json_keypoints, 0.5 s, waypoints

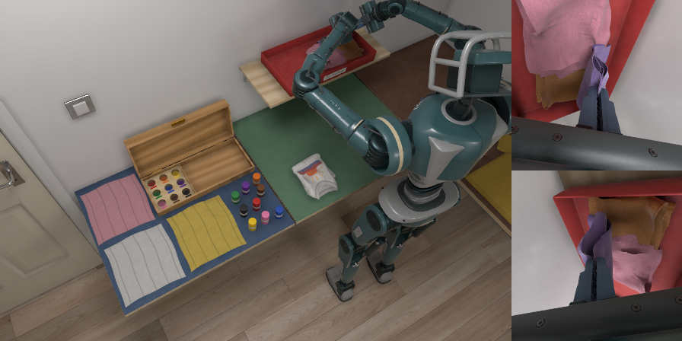R 650 -28 459, 50 41 -76, -80 -13 -59, 3. L 637 55 458, 59 -25 -77, 80 12 58, 4. Base. Camera -501 871 1570, 50 -21 -84, -37 -93 2
{"right": {"points": [589.6, -77.9, 550.1, 659.0, -26.7, 465.8, 640.6, -29.6, 452.1]}, "left": {"points": [565.7, 84.3, 549.8, 646.4, 56.2, 464.7, 627.5, 53.3, 451.0]}, "base": [0.0, 0.0, 0.000]}

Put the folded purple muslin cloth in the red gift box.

{"right": {"points": [575.0, -80.6, 535.4, 638.6, -30.2, 446.1, 616.8, -33.6, 432.4]}, "left": {"points": [550.7, 81.5, 535.3, 625.3, 52.5, 444.9, 603.6, 49.4, 431.7]}, "base": [0.1, -0.1, 0.000]}
